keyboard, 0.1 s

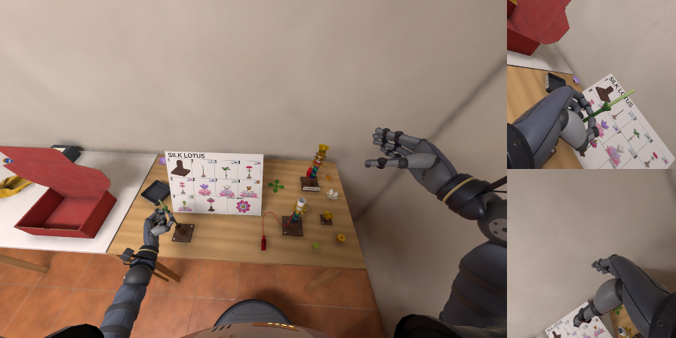R 271 285 303, -83 21 52, 53 1 85, 96, tips 15 -12 123, 21 106 124, 4 106 125, -13 107 122, -28 104 102. L -305 637 327, 63 5 78, 78 -5 -62, 0, tips 18 -36 106, 19 -54 107, 7 -45 65, -10 -42 58, -22 -41 52. Base. Head -1 49. Camera 825, 0 77 64, 100 0 0

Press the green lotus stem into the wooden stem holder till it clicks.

L> f4
